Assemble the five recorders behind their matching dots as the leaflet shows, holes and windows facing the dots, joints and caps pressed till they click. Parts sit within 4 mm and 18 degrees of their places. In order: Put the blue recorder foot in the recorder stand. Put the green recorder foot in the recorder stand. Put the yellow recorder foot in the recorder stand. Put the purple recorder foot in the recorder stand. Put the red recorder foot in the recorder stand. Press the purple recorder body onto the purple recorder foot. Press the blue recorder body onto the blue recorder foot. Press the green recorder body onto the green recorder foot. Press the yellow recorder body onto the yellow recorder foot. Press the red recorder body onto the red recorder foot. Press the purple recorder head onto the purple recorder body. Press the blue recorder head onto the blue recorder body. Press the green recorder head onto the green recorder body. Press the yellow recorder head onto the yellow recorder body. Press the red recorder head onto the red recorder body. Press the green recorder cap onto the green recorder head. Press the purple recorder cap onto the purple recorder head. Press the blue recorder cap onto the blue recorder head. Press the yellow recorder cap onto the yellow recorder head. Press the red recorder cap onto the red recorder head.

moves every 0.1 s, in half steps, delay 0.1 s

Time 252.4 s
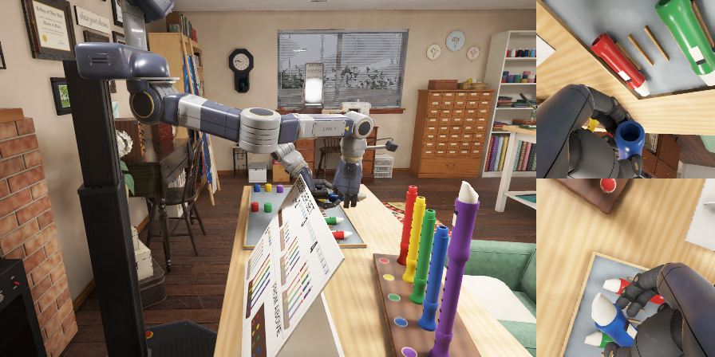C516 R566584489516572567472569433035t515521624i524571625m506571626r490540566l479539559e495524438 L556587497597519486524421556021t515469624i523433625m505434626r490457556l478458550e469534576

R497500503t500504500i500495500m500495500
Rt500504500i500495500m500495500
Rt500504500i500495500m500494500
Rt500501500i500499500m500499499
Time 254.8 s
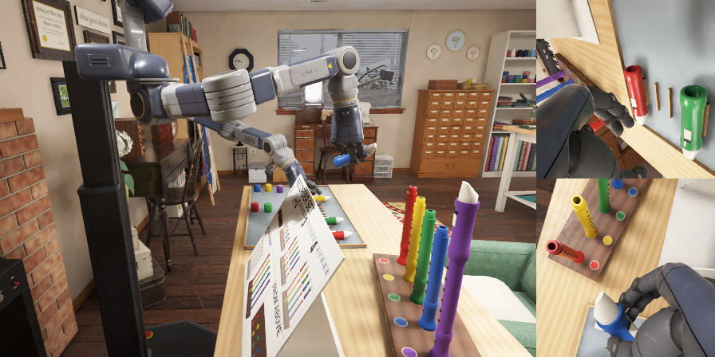C516 R561541457536576554485562423021t515527624i523564625m506564626r490542556l478541551e480502414 L543592510583555501522464590044t515482624i524423625m506423625r490460566l479461559e461545592

R490422415481506480500e462480472 L500526514468476530500
R493428412481506480500e471490478 L500524511470476529500
R499434409479506481500e474498481 L500524508471478525500
R502440407479508481500e476494484 L500522506474480522500
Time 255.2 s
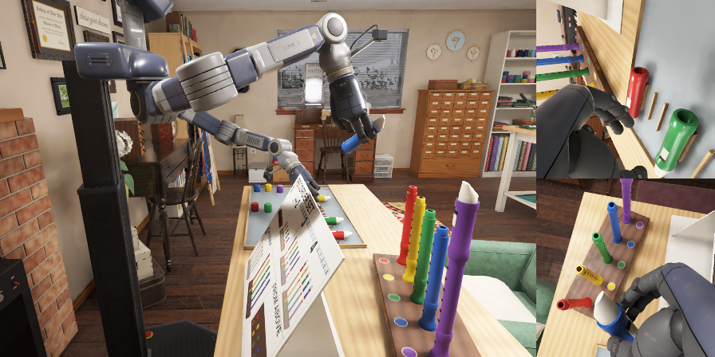C516 R560524438550576541490552415021t515527624i523564625m506564626r490542556l478541551e471497407 L542599513568573500510491599044t515482624i524423625m506423625r490460566l479461559e458550592

R508448401478508480500 L500520503483486517500
R513460398476508481500 L499516501488490511500
R522476396475510483500e492518491 L496510501
R530494399475512483500e497524494
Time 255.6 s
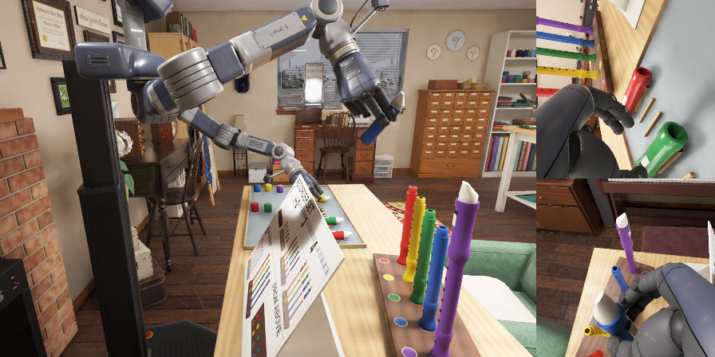C516 R562513415563574525491538408021t515527624i523563625m506564626r490542556l478541551e465496403 L542604513558582496498506600044t515482624i524423625m506423625r490460566l479461559e456553590

R540520406475512483500e503526497
R547542416472510482500e508530500
R551564435471510484500e520540506
R551580452472512485500e529546513
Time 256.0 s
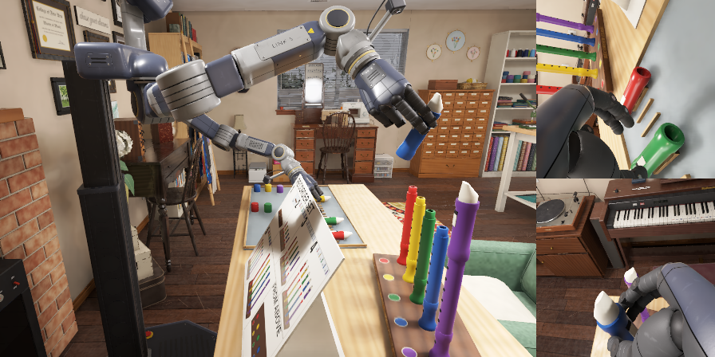C516 R571516392573569505488521403021t515527624i523563625m506564626r490542556l478541551e465502402 L542605513557582496498507600044t515482624i524423625m506423625r490460566l479461559e455554590

R543584473476512487500e529548516
R533580488479510490500e531544520
R520564498485506493500e521536516
R508544503493504496500e515528513
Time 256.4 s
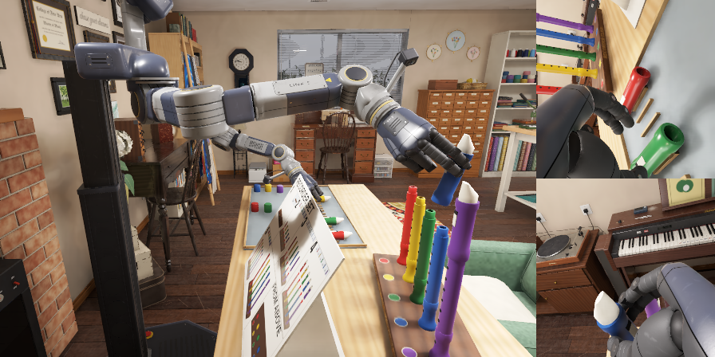C516 R581533383578562487481504402021t515527624i523563625m506564626r490542556l478541551e470511405 L542605513558582496498507600044t515482624i524423625m506423625r490460566l479461559e455554591

R501522504e511510509
Re508502506
R496498501
hold
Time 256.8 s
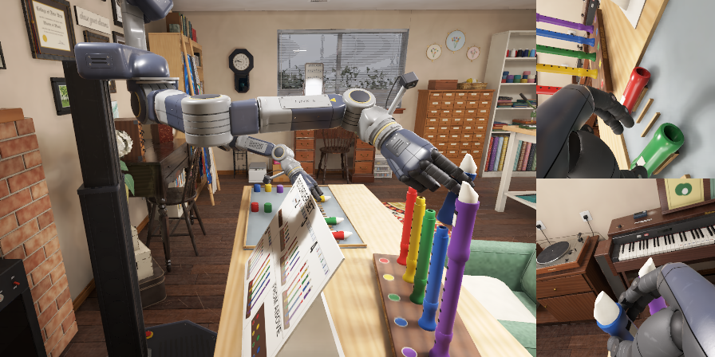C516 R583540383579560484479501402021t515527624i523563625m506564626r490542556l478541551e471514406 L542605513557582496498507600044t515482624i524423625m506423625r490460566l479461559e455554591

R497500503 L499502501t500497500i500503500m500503500
R500504503497498503500 L499514501t500496500i500501500m500501500
R503508503496498504500 L499528501497502500500t501486498i500506499m500506499r500500498l500500498
R503510503497498503500 L497536503t500498500i500501500m500501500r501500500l500501500
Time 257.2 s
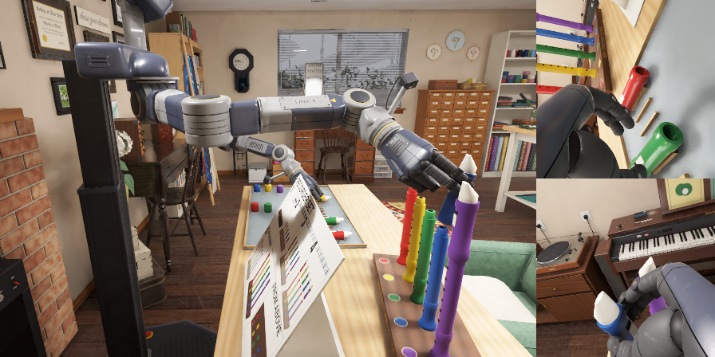C516 R583540383578560484480500402021t515527624i523563625m506564626r490542556l478541551e472514407 L543606513558582496498507600040t515480624i524425625m506425625r490460566l479461559e455554590

R498508504 L496536501t500490498i500506499m500506499r500500499l500500499
R494504503 L496526501t499506501i500499501m500500501r500500501l500500501
R493502501 L496516501i500499501m500499501
R491502503 L497508500
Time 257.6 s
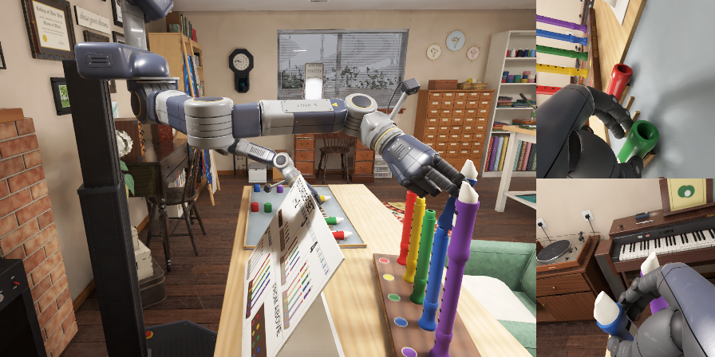C516 R584543383577561484481499402021t515527624i523563625m506564626r490542556l478541551e472515407 L543614514557582495498508600027t515472623i524429625m506429624r490460565l479461558e454558587

R490502504500500497500
R487502504499500490500
R483502502496500482500
R479506504495500477500
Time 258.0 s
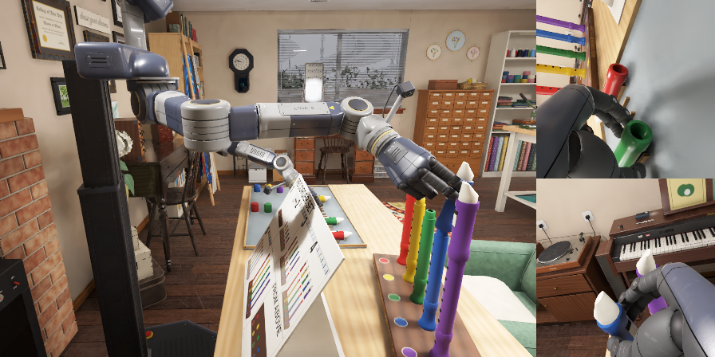C516 R583544384579559484480499402021t515527624i523563625m506564626r490542556l478541551e470517406 L543615513557582494499508600037t515479624i524427626m506427625r490460566l479461559e453558586

R480508505495500474500
R487506504498500483500
hold
hold
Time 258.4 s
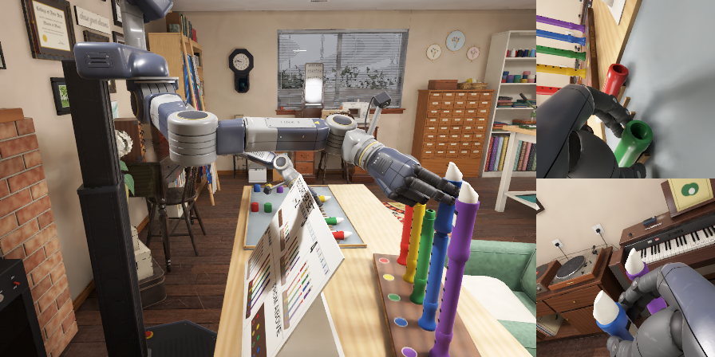C516 R580544384588545482480499402021t515527624i523564625m506564625r490542556l478541551e465522403 L542615513557582495499508600037t515479624i524427626m506427625r490460566l479461559e453558586

hold
hold
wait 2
Rt500521494i500490497r499501499
L499498501
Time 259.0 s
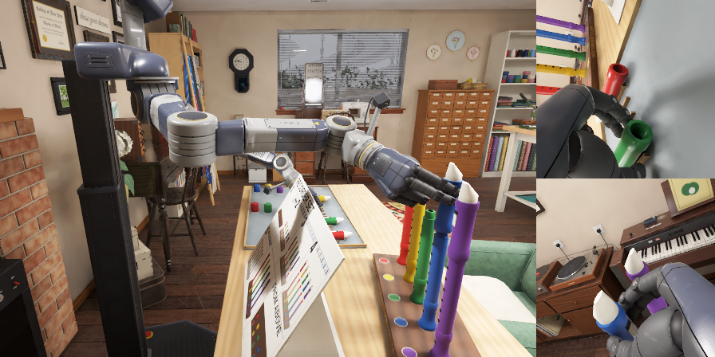C516 R580544384588544482480499402021t515527624i523564625m506564625r490542556l478541551e465523403 L543615513557582495499508600037t515479624i524427626m506427625r490460566l479461559e454558586

hold
hold
R493506501499500496500t501528490i497487496m499486494e500518503 Lt500495500i500506500m500505500
R491514503497500491500t501529489i497487495m499485493e496532504 L497500500
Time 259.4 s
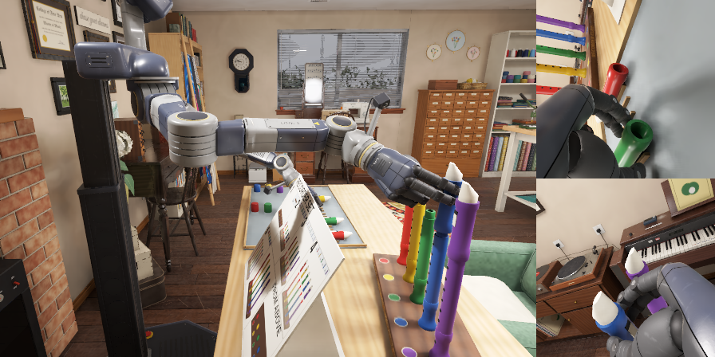C516 R580544384588544482480499402021t515527624i525563625m506564625r490543556l478542551e465523403 L543615513557582495499508600036t515479624i524427626m506427625r490460566l479461559e454558586

R494518503t501531489i497485495m499483493e496536507 Li500506500m500505500
R499518501e501530510 L499502501t500496500i500500499m500505500
R500522503e504526510 Lm500505500
R500524503e504524510 L499500501t500496500m500501500
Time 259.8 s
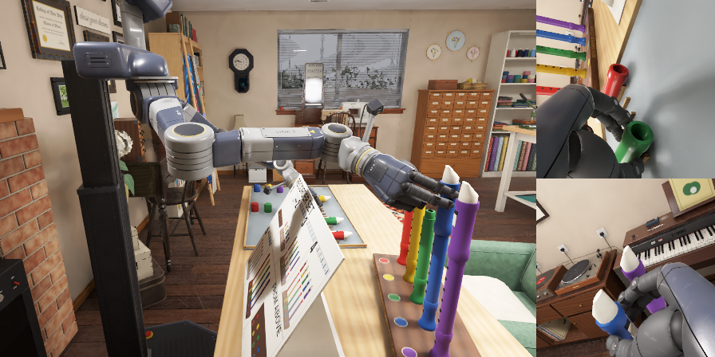C516 R579546384590540481480498402021t516528624i524564625m506563626r490543556l478542551e463529404 L543615513558582494499508600026t515473624i524430625m506434626r490460566l479461559e454558585

R501526501e504524510 L499498501t501495499i500505500m500503499
R503524500e504522510 L499496501t502484495i499511498m499509496r500500498l500500498
L500492500t503474490i498516496m499515493r500500497l501500497
L500486500t503473489m499516493r500500497
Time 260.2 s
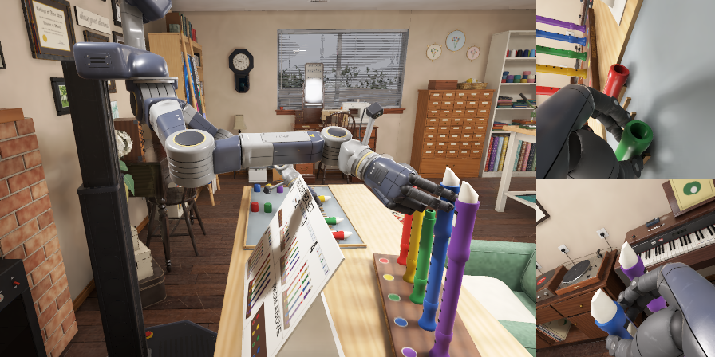C516 R579547385590539481480498402021t517528624i524564625m506564626r490543556l478542551e463533405 L542614513557582494499508600022t515470624i524433625m506434625r490460565l478461558e454558586

R500512500 L500472500t502480493i499511497m500513495r500500497l501499497
R500504500 L500458500t501482494m500512496r500500497e510480519
R497500500 L499448499r500500497l500500498e514474520
R497494500 L499444499t501481494i498510498r500500497l500500498
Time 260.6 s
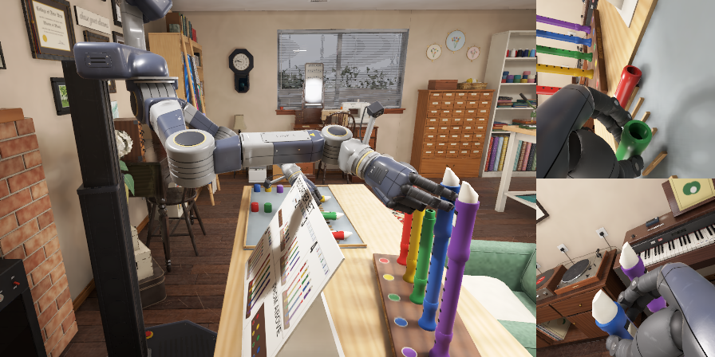C516 R579547385590540481480498402021t516528624i524564625m506564626r490543556l478542551e463533405 L543608514557582495499508600021t516470624i524434625m506435625r490460561l479460555e455556588

R496490501 L497452500
R496488501 L497464503r500499498l500499498
L496480501
L496492501
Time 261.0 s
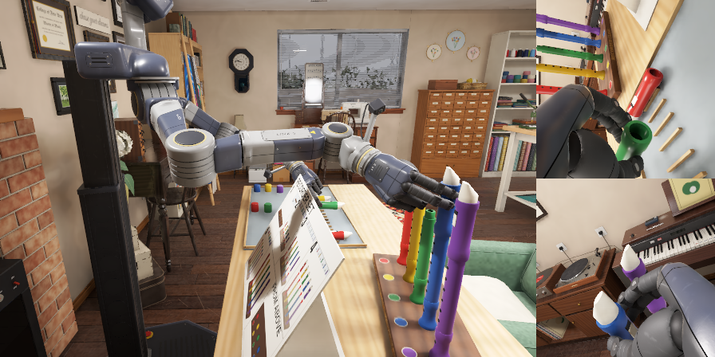C516 R579546384589541481480498402021t515527624i524563625m506564626r490543556l478542551e463532405 L543599513557582495498508600021t516471624i523434625m506435625r491459558l479460552e456552592

Lt501480493i499509497r499499499l500499499
R497496503
Rt500523492i499488496m500487494 L497498500501500499500
R497500503t500508498i500496499m500496498 L497488497506502494500r500499499
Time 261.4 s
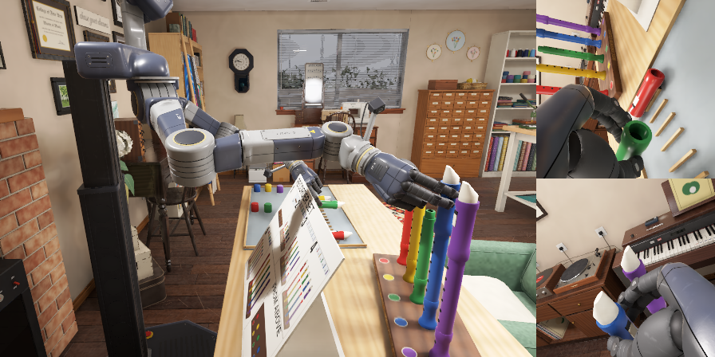C516 R579546384589541481480499402021t515527624i524563625m506564626r490543556l478542551e463532405 L543598513557582495498508600021t516471624i523434625m506435625r490458557l478459551e456551592

R496504501t500499500i500501500m500501500 L500478492511506492500
Rt500498500i499503500m499502500 L506478483519508485500
Rt500498500i499503500m500503500 L512480475526510478500
R496496501t500497500i500504500m500504500 L513482471532512472500
